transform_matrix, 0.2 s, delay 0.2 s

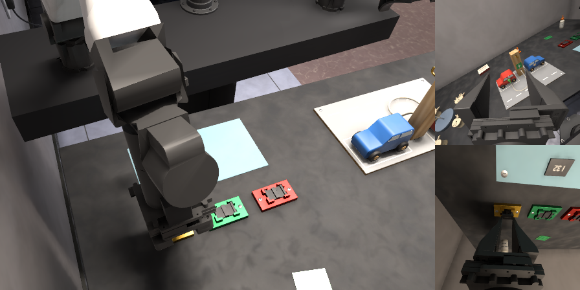R 436 -262 35, 33 5 -94, 4 100 6, 21. L 281 315 199, 91 -34 -25, -41 -88 -26, 75. Camera 680 -345 522, -55 33 -77, 44 89 6
right matrix: -0.944 0.041 0.327 0.436 0.060 0.997 0.047 -0.262 -0.324 0.064 -0.944 0.035; gripper: 0.021
left matrix: 0.128 -0.405 0.905 0.281 -0.336 -0.877 -0.345 0.315 0.933 -0.259 -0.249 0.199; gripper: 0.075

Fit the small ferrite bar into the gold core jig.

right matrix: -0.944 0.042 0.327 0.434 0.060 0.997 0.047 -0.261 -0.324 0.064 -0.944 0.032; gripper: 0.020
left matrix: 0.128 -0.404 0.906 0.281 -0.336 -0.877 -0.344 0.315 0.933 -0.260 -0.248 0.199
